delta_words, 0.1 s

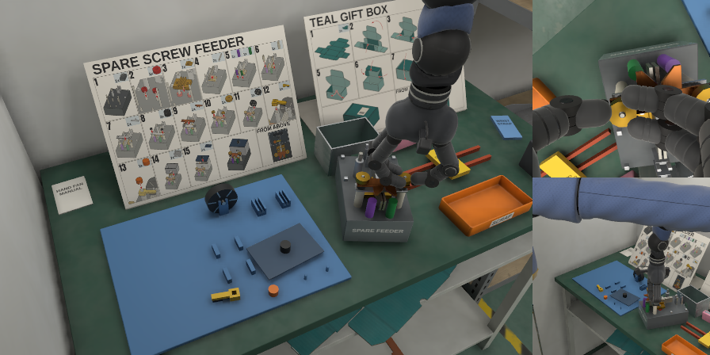R 254 599 623, 0 100 -1, -97 1 25, 10, tips 0 -20 157, 15 9 160, -15 17 161. Base. Camera 734, 0 69 73, 100 0 0

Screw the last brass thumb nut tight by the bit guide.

R left 1 away 2 cw 16 close 10t500513494i500493494m500483491 B500500500
